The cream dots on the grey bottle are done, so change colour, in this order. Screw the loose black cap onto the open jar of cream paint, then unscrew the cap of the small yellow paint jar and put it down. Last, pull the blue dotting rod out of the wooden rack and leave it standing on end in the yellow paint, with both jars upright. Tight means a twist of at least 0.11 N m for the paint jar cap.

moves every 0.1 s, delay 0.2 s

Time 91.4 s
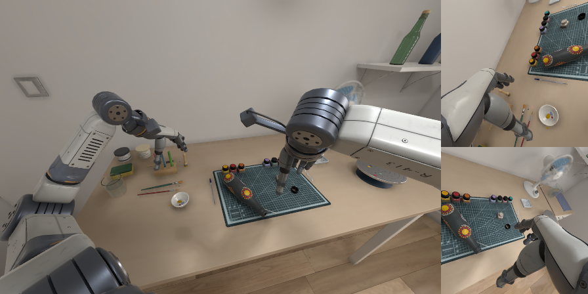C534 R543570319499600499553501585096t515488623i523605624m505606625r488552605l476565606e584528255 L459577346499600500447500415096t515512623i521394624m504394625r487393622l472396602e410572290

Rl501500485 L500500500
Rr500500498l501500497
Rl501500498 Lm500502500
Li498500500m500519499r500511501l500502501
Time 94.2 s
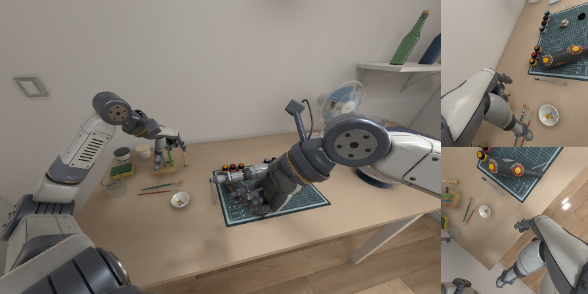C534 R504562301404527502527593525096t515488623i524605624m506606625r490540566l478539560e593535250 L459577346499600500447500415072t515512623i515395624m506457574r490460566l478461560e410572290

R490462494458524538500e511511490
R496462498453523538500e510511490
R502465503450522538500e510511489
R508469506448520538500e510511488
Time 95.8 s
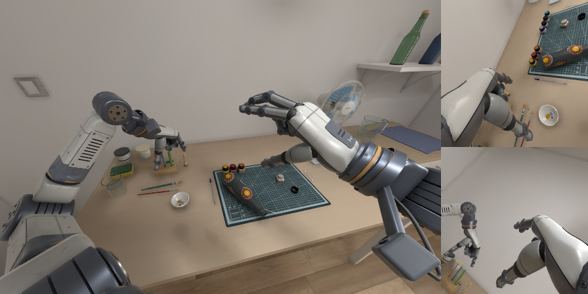C534 R520538311436549559469413539096t515488623i524605624m506606625r490540566l478539560e607549230 L459577346499600500447500415072t515512623i515395624m506457574r490460566l478461560e410572290

R508515498470505520500
R507514497473504517500
R506512497477504514500
R504511497481503511500
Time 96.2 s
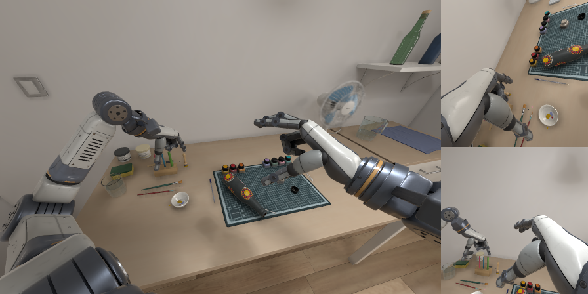C534 R524545309423550539500438579096t515488623i524605624m506606625r490540566l478539560e608553227 L459577346499600500447500415072t515512623i515395624m506457574r490460566l478461560e410572290

R502509497486502509500
R502506498490502506500
R501503499495501503500
hold
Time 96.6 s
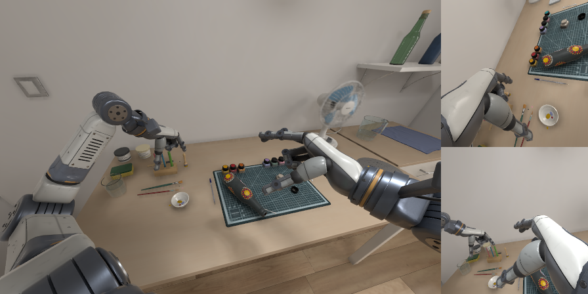C534 R525550307416546530512463592096t515488623i524605624m506606625r490540566l478539560e609553224 L459577346499600500447500415072t515512623i515395624m506457574r490460566l478461560e410572290

hold
R500500500500500500500
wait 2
Le503503503
Le507508506
Le509511507
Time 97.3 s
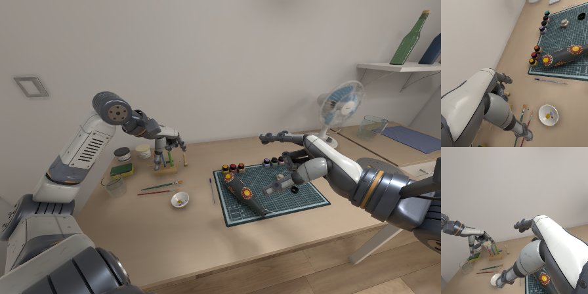C534 R525550307416546529513465593096t515488623i524605624m506606625r490540566l478539560e609554224 L459577346499600500447500415072t515512623i515395624m506457574r490460566l478461560e410572290

L499500500e510512507
Le511512507
Le512511508
Rt500502501i500497501m500498500 Lt500498501i500504501e512511508
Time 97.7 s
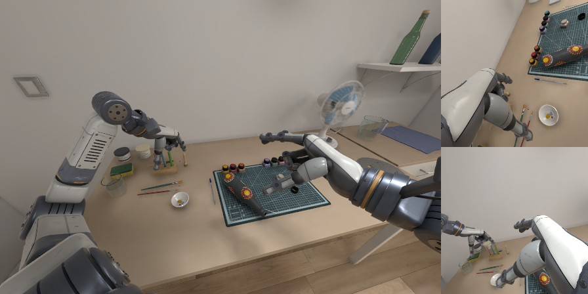C534 R525550307416546529513465593096t515488623i524605624m506606625r490540566l478539560e609553224 L459577346500600500447500415072t515512623i515395624m506457574r490460566l478461560e413576293

R503502500t500512501i500485501m500488500 L505502500501501501500t500488501i500517501
R507504500501500500500t500511501 L513505500502503501500e498498499
R513508501502501500500t500514501i500489500m500488500 L525509501503507501500t500487501i500513500e493492497
R519512502503501500500t500512500i500490500m500488500e503499484 L536513501505510502500i500513500e495490500
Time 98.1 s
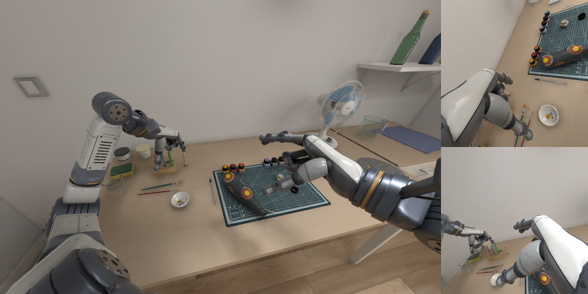C534 R528548306416546530514465593096t515491624i524601626m506603625r490540566l478539560e611552222 L463576346499600501445500416066t515510624i515401625m506457574r490460566l478461560e420578296

R524516502504501499500t500512500i500489500m500488500e504497481 L544516502506512502500t500495499i500507501
R526516502505501499500t500512500i500489500m500488500e503499481 L548518502507513502500t500491499i500506500e505491510
R527516503504501500500t500506500i500499500m500497500l501500499e502512484 L549518501507513502500t500490500i500503500e510495514
R527516503504502500500t500499500i500499500m500499500e499531487 L548517502507513502500t500490500e519503518
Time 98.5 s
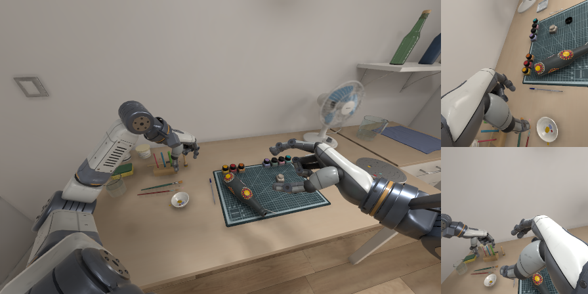C534 R536553307417545533515461591063t515508625i524584626m506587625r490540566l478539560e612552215 L477581346497600507434503425044t515497625i515419625m506457574r490460566l478461560e418574296

R526517502505501499500t500502500i500497500m500498500e497540487 L549517503507514502500t500495500i500509499r500500499l501500499
R527518502504501499500t501517497i499488498m500489498r500501498l500500498 L550518502507514502500t500501500i499500500
R527518502504501499500t500501500i500499500m500499500r500501500l500500501 L551518502508514502500t500495499i500506499
R526517502505501499500t500499500i500502500m500499500r500500501l500500501 L549517502508513502500t500499500i500496501
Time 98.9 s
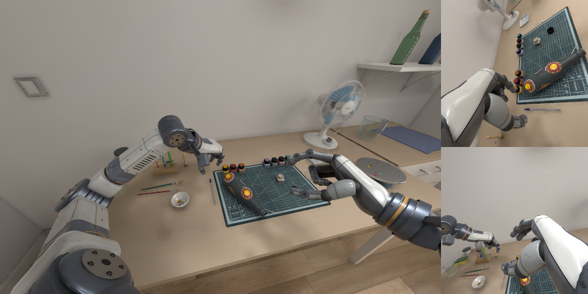C534 R545562309417543536515455588054t515512625i524580626m506582625r490540566l479539559e610564211 L495591348495598518421507439031t515486625i515423625m506457574r490460566l478461560e424577303

R526517502505501499500t499493501m500503501l500500501 L549517502507513502500r500500501
R526518502504501499500 L550518502507514502500
R526518502504501499500 L549518502507514502500
R526518502504501499500 L549518502508514502500
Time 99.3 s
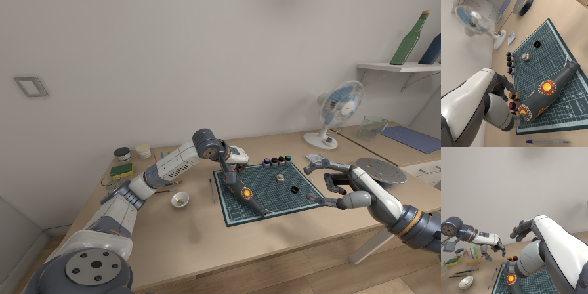C534 R556570310418541540515449585047t515516624i523578625m506578625r490540566l479539560e607578207 L517598350495596529410509457029t515484624i515423626m506457574r490460566l479461559e440585310

R526518502504501499500 L548518502508514502500
R525517502504501499500 L548518502507514502500
R525517502504501499500 L548517503507513502500
R526517502504501499500e494510505 L549517503507513502500
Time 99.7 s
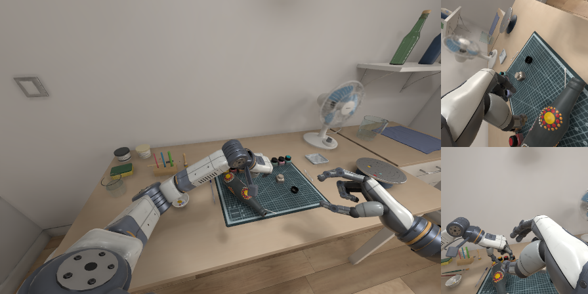C534 R569579311419539543516443581048t515516624i523578625m506578625r490540566l478539560e601589207 L541607351499591541402508481031t515485624i515422626m506457574r490460566l479461559e460589313

R526517502504501500500e495508506 L548517503507513502500
R526517502504501500500 L548518503507514502500
R525517502504501499500 L546517502507513502500
R524516502504501499500 L545516502507513501500
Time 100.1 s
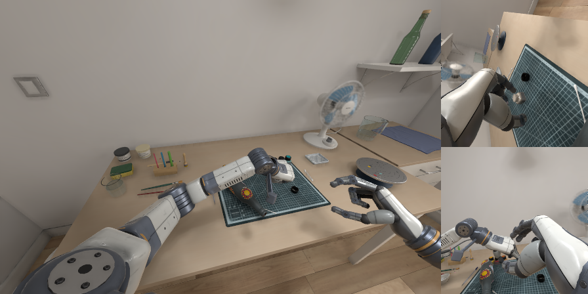C534 R579585312420537547517439577048t515516624i523578625m506578625r490540566l478539560e599592208 L560614353503588548400505499031t515485624i515422626m506457574r490460566l479461559e472589313

R518512502 L536513502506510501500e529488496
R512508501502500500500e494505510 L525509502504507501500e521490497
R507505500e495506507 L513504502502504500500
Re498502502
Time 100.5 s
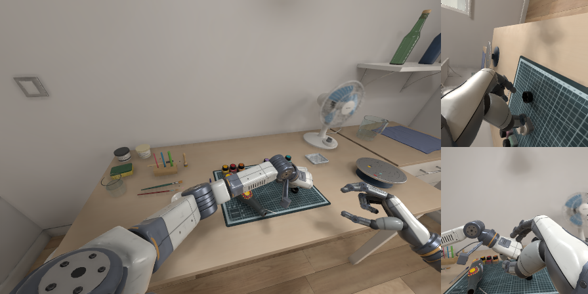C534 R589592313420535549517434574048t515516624i523578625m506578625r490540566l478539560e597595213 L578621354510583555401500517031t515485625i515422626m506457574r490460566l479461559e488585311

hold
hold
L501505501t500498500i500501500
L503510502
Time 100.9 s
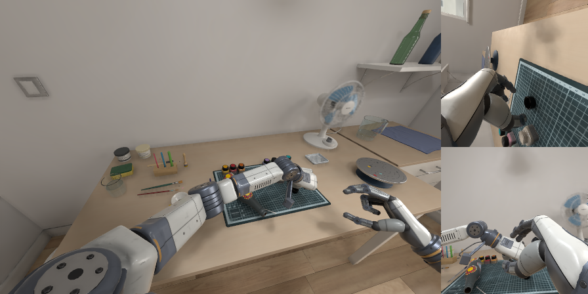C534 R591593313420534550517433573048t515516624i523578625m506578625r490540566l478539560e596596215 L582622354512582556402500521031t515485625i515422626m506457574r490460566l479461559e491584310

L504515504
L505518506
L504517507
L503514508
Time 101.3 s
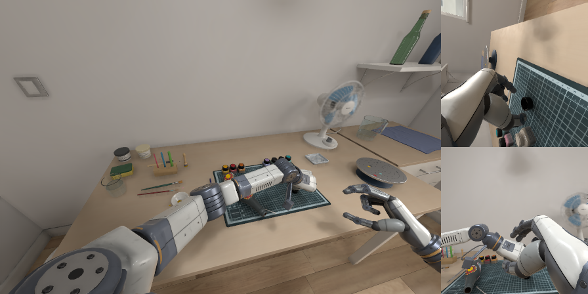C534 R591593313420534550517434573048t515516624i523578625m506578625r490540566l478539560e596596215 L583626355512582556402500521029t515483625i515423626m506457574r490460566l479461559e493584309

L502509507
L501505504
L500502502
hold
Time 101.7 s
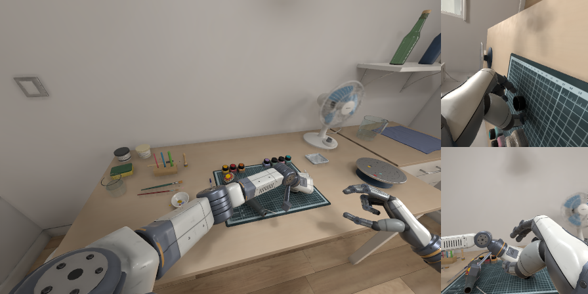C534 R591593313420534550517434573048t515516624i523578625m506578625r490540566l478539560e596596215 L584632358511582556402499521029t515483625i515423626m506457574r490460566l479461559e497584307

hold
hold
Lt500495500i500507500
hold
Li500507500
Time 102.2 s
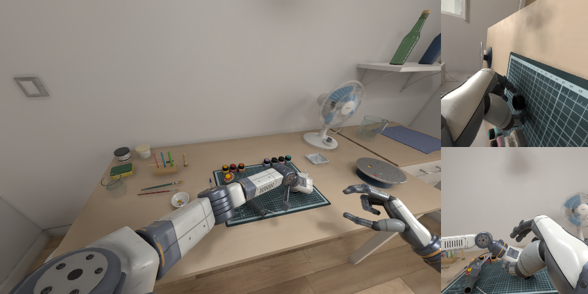C534 R591593313420534550517434573048t515516624i523578625m506578625r490540566l478539560e596596215 L584633359512582556402500521029t515483625i515423626m506457574r490460566l479461559e498584307

Lt500496500i500507500
Lt500496500i500507500
Lt500496500i500507500
Lt500499500i500504499
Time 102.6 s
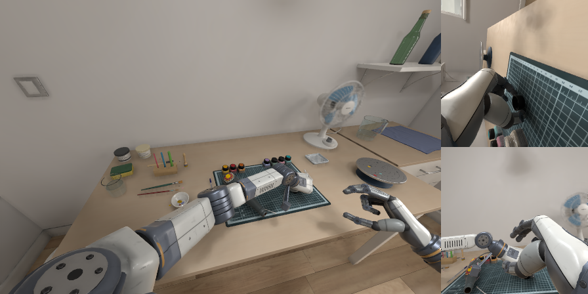C534 R591593313420534550517434573048t515516624i523578625m506578625r490540566l478539560e596596215 L584633359512582556402500521020t515478625i515430626m506457574r490460566l479461559e498584307

Lt500494499i500507498m500500499r500500498l500500499
Lt500492498i501509497m500500497r500500497l500500497
Lt501489498i501509498
Lm500500497r500500497
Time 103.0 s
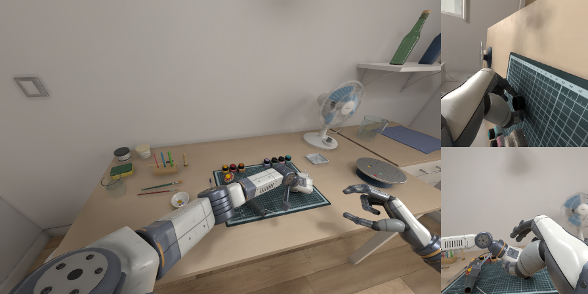C534 R591593313420534550517434573048t515516624i523578625m506578625r490540566l478539560e596596215 L584633359512582556402500521017t515478625i515434626m506457574r490460566l479461559e498584307

Lt501491498m500500497r500500497l501499498
Lm500500497l501499498
Lm500500497r500500497l501499498
Lm500500497l500500498
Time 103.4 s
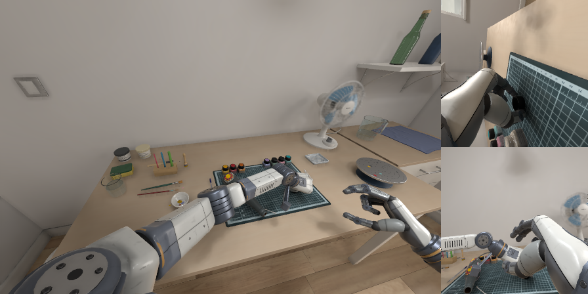C534 R591593313420534550517434573048t515516624i523578625m506578625r490540566l478539560e596596215 L584633359512582556402500521016t515477625i515435626m506456570r490460562l479460556e498584307

L501499500
L501496500m500500497r500499498l500499498
L500489499
L499482499499499500500
L498478498495497500500
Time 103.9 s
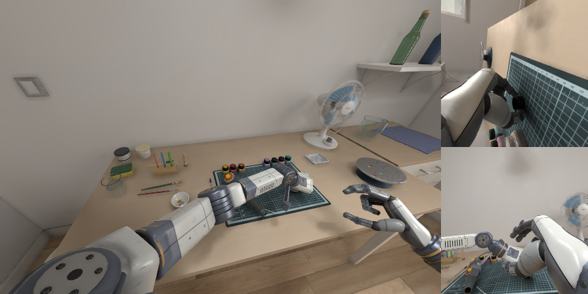C534 R591593313420534550517434573048t515516624i523578625m506578625r490540566l478539560e596596215 L584632359512582556402500521016t515477624i515435626m506456566r490460559l479460553e498583307

L497477497490495500500m500499500r500498499
L496482495485491500500
L495488493481488500500
L494491493479487500500
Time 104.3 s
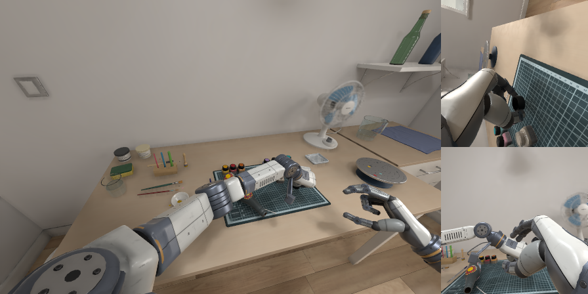C534 R591593313420534550517434573048t515516624i523578625m506578625r490540566l478539560e596596215 L583624358509586550401501517016t515477624i515435626m506456564r490459558l479459552e496581309

L493492493477487500500
L493492493477487500500
L493493493478487500500
L493492494478487500500
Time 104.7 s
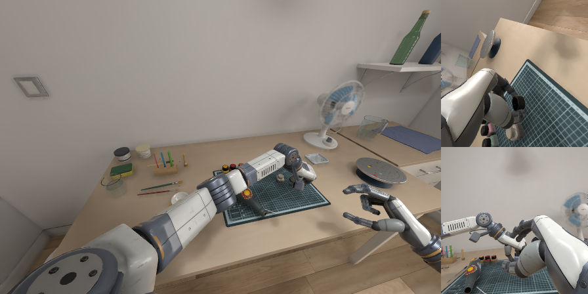C534 R591593313420534550517434573048t515516624i523578625m506578625r490540566l478539560e596596215 L580619354503597522400503497017t515477624i515435626m506456564r490457557l479459552e499576310

L492493493477487500500
L492493493478487500500
L492494493478487500500
L492494494478487500500
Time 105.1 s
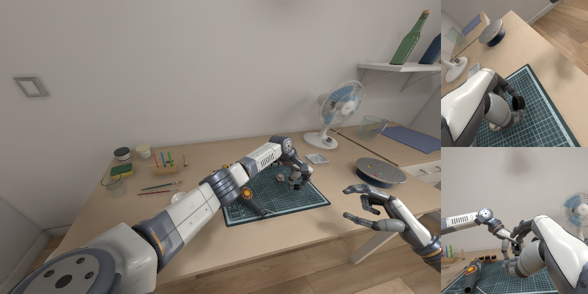C534 R591593313420534550517434573048t515516624i523578625m506578625r490540566l478539560e596596215 L577616349502599489403499477017t515477624i515435626m506456564r490457557l479459552e500572311

L492494494477487500500
R498501501 L491495493478487500500
R497502503 L491496492478487500500
R493503505 L490496492478487500500
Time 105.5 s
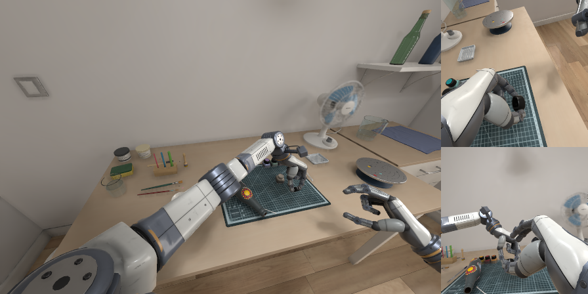C534 R591593313420534550517434573048t515516624i523578625m506578625r490540566l478539560e596596215 L574613345508590457409488459017t515477624i515435626m506456564r490457557l479459552e500570311

R490504507 L491495492478487500500
R487506508 L491496492478487501500
R485506509 L491497492477487500500
R485506510 L491497491477488500500
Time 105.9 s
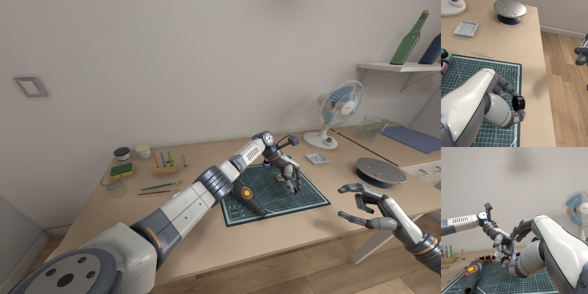C534 R588594315420534550517434573048t515516624i523578625m506578625r490540566l478539560e595597216 L570611341520571433419473448017t515477624i515435626m506456564r490457557l479459552e495574313

R485506510 L490497491478488500500e481519499
R486507509 L491496491478487500500
R486507509 L490497490477487500500
R486506509 L491497490478488500500
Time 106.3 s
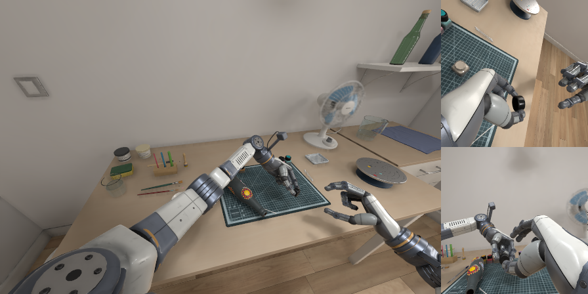C534 R581597319420534550517434573048t515516624i523578625m506578625r490540566l478539560e592600218 L567608336535545418430455445017t515477624i515435626m506456564r490457557l479459552e489582312

R487505508 L492497490480489500500
R490504506 L494497493485492500500
R494503504 L496498495490495500500
R497502502 L498500498495497500500
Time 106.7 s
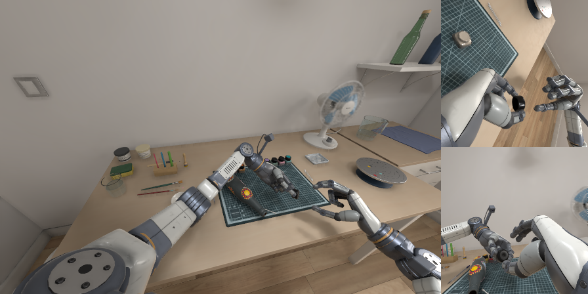C534 R578598321421534550518434573048t515516624i523578625m506578625r490540566l478539560e591600219 L566604330550518415439438451017t515477624i515435626m506456564r490457557l479459552e483590308

R499500501
L500500500
hold
R500500500t500501500i500499500m500499500
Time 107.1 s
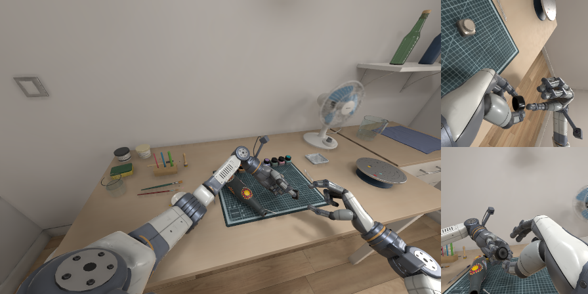C534 R573600324420534550517434573048t515516624i523578625m506578625r490540566l478539560e588602221 L563605331556510417442433453017t515477624i515435626m506456564r490457557l479459552e478595308

R497502501
R494504503
R489507506
R486509507
R486508507
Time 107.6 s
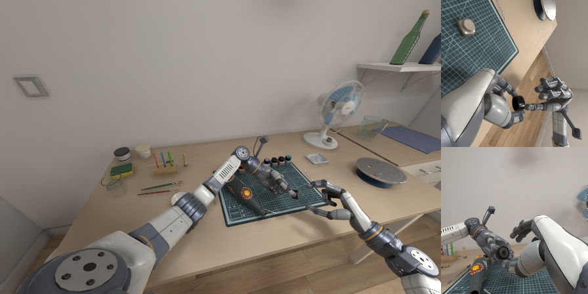C534 R572601324420534550517434573046t515516624i523577625m506577625r490540566l478539560e587603222 L563605331555510417442433453017t515477624i515435626m506456564r490457557l479459552e478595308

R488506507
R491504506
R494503504
hold
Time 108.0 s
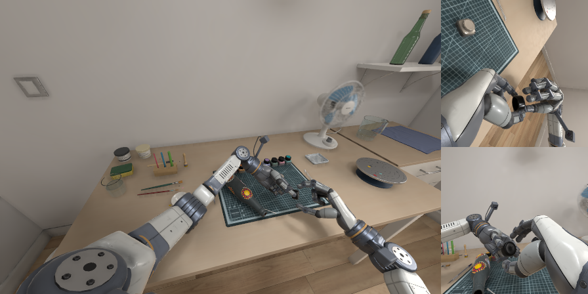C534 R566604327420534550517433573046t515516624i523577625m506577625r490540566l478539560e584605224 L563605331555510417442433453017t515477624i515435626m506456564r490457557l479459552e479595308

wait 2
Rt500505500i500495500m500495500
R500500500
Rt500505500i500495500m500495500e503498499
Rt500504500i500495500m500495500
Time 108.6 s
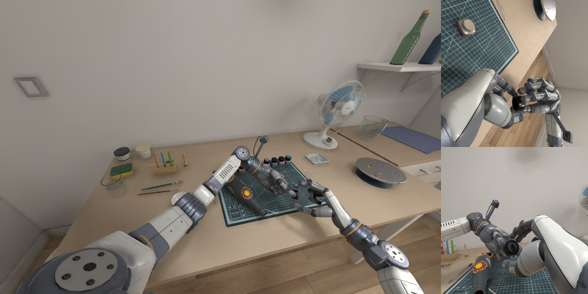C534 R564605328420534550517434573045t515517624i523577625m506577625r490540566l478539560e583605225 L563605331555510417442433453017t515477624i515435626m506456564r490457557l479459552e478595308

Rt500504500i500495500m500495500
Rt500504500i500495500m500495500
Rt500504500i500501500m500495500
Rt500505500i500501500m500495500
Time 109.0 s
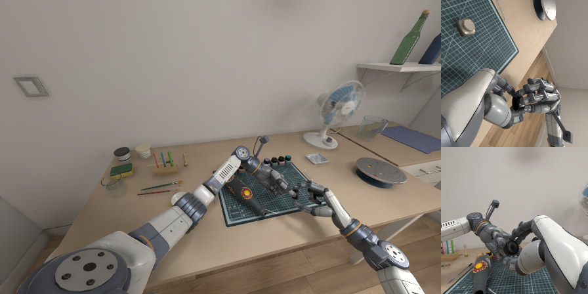C534 R564605328420534550517434573032t515523625i524571626m506570625r490540566l478539560e584605225 L563605331555510417442433453017t515477624i515435626m506456564r490457557l479459552e478595308

Rt500505500m501500500
Rt500503499i500497499m500497499
Rt501510497i499493498m500493497r500500498l501500498
Rt501518494i499489497m499488495r500500497
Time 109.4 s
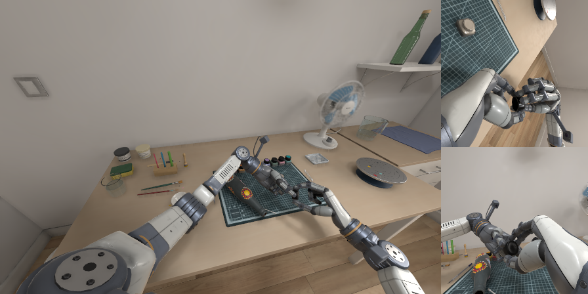C534 R564605328420534550517433573028t515527625i524571626m506567626r490540566l478539560e584605225 L563605331555510417442433453017t515477624i515435626m506456564r490457557l479459552e478595308

Rt501514496i499492498m500491496l501500497
Rm500491497r500500497
Ri499493499r500500497l501500497
hold
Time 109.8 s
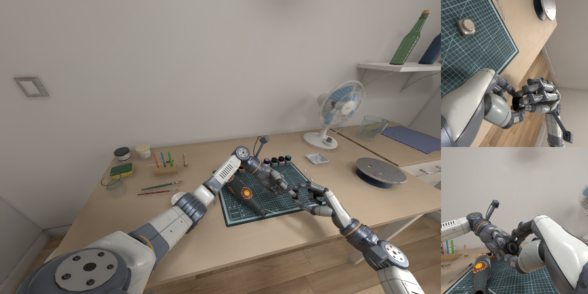C534 R564605328420534550517434573025t515528624i524569625m506567625r490540564l479539558e584605225 L563605331555510417442433453017t515477624i515435626m506456564r490457557l479459552e478595308

Rr500500497l500500498
Rl500500498
hold
Rr500501497l500501498
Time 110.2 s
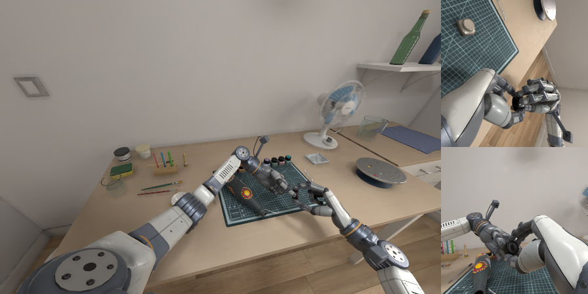C534 R564605328420534550517434573025t515528624i524569625m506567625r490540561l479539555e584605225 L563605331555510417442433453017t515477624i515435626m506456564r490457557l479459552e478595308

hold
hold
Rr500501499l500501499 Lt500496499i500505499
Lt500501500i500501500
Lt500502500i500498500
